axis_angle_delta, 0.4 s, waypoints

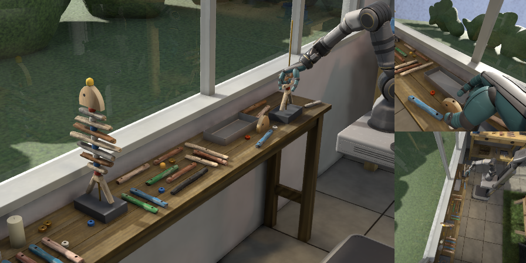R 462 70 192, -15 50 -85, 96 29 0, 24, tips 13 14 104, 13 65 106, 5 37 62. Base. Camera -577 1888 957, 58 -70 -42, -77 -64 0

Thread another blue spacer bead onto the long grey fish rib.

position: 0.1 0.8 -0.3; rotation: 0.45 -0.89 -0.10 0.1; gripper: 2.4; thumb: 0.0 0.0 0.0; index: 0.0 0.0 -0.1; middle: 0.0 0.0 0.0
base: 0.0 0.0 0.0
